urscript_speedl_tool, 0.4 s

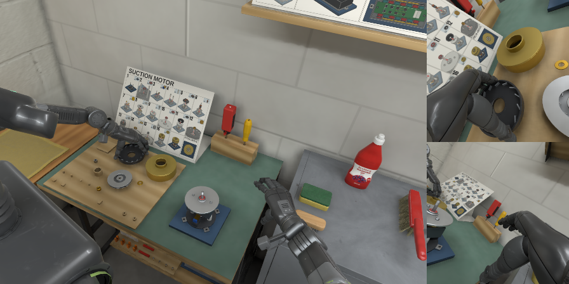R 194 716 579, -23 76 61, -16 -64 75, 96, tips 15 -12 123, 21 106 124, 4 106 125, -13 107 122, -28 104 102. L -275 835 890, 2 100 0, -94 2 -33, 96, tips 14 16 121, 22 -106 124, 4 -106 125, -13 -103 121, -28 -99 105. Base. Camera 868, 4 64 77, 100 -7 0

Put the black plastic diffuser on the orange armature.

speedl(in_tool([0.000, 0.000, 0.000, 0.00, 0.00, 0.00]), a=5) # right
rq_move(0) # right
set_thumb([0.000, 0.000, 0.000]) # right
set_index([0.000, 0.000, 0.000]) # right
set_middle([0.000, 0.000, 0.000]) # right
set_ring([0.000, 0.000, 0.000]) # right
set_little([0.000, 0.000, 0.000]) # right
speedl(in_tool([-0.001, -0.001, -0.043, 0.00, 0.00, 0.00]), a=5) # left
rq_move(11) # left
set_thumb([0.000, 0.000, 0.000]) # left
set_index([0.000, 0.000, 0.000]) # left
set_middle([0.000, 0.000, 0.000]) # left
set_ring([0.000, 0.000, 0.000]) # left
set_little([0.000, 0.000, 0.000]) # left
set_base([0.000, 0.000, 0.000])
